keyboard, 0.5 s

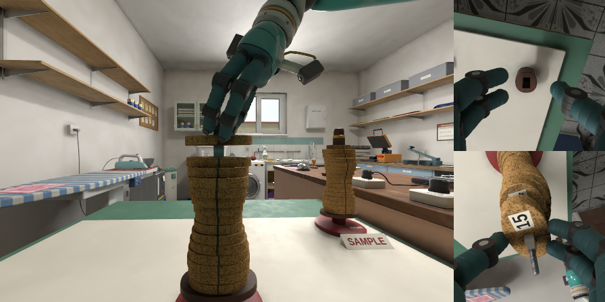R -5 -29 222, -45 89 -3, -16 -11 -98, 35, tips 0 -28 146, 12 25 147, -12 23 146. L -412 163 126, 1 100 -1, -99 1 -17, 40, tips 0 29 146, 12 -28 146, -12 -28 146. Base. Head -1 0. Camera 234, 0 0 100, 100 0 0

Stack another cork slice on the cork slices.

R> f16 s1 x15 thumb 0 -3 1 index 0 2 1 middle 0 1 0
